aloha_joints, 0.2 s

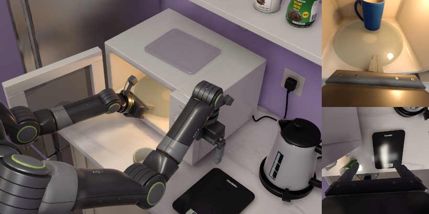R joints 48 11 68 13 -115 8, 639 -236 190, 0 0 -100, 0 -100 0, 110. L joints 35 -6 51 -11 -31 10, 749 95 67, 81 -10 -58, -12 -99 0, 0. Torso joints 917. Camera -86 -777 1199, 52 51 -69, 71 -71 1
[0.619, -0.112, 0.892, -0.190, -0.541, 0.169, 0.00, 0.839, 0.194, 1.183, 0.234, -1.999, 0.141, 1.00, 0.917]

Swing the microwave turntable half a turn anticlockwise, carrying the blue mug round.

[0.717, -0.125, 0.714, -0.027, -0.467, -0.013, 0.00, 0.842, 0.194, 1.175, 0.233, -1.996, 0.140, 1.00, 0.917]
